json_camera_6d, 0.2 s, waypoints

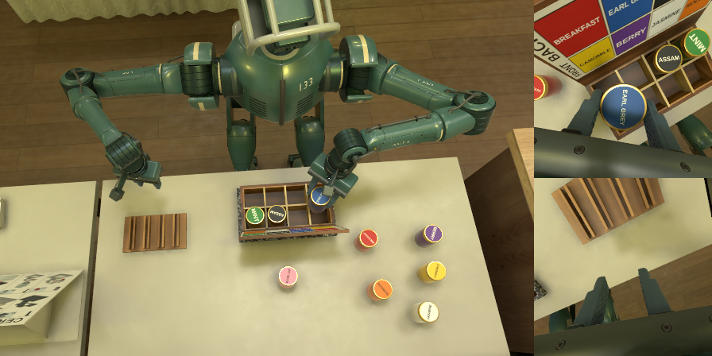R -328 14 1081, 1 35 94, -99 -15 6, 40. L 142 49 1026, -20 58 79, -79 -57 22, 51. Base. Camera 1929, 0 -36 -93
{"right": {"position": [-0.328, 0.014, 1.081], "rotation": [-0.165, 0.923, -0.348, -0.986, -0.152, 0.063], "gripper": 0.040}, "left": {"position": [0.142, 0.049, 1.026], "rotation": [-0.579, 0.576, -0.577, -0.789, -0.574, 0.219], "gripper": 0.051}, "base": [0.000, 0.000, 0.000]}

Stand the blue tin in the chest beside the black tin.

{"right": {"position": [-0.328, 0.014, 1.082], "rotation": [-0.165, 0.923, -0.348, -0.986, -0.152, 0.064], "gripper": 0.040}, "left": {"position": [0.103, 0.064, 1.022], "rotation": [-0.580, 0.571, -0.581, -0.788, -0.575, 0.221], "gripper": 0.043}, "base": [0.000, 0.000, 0.000]}
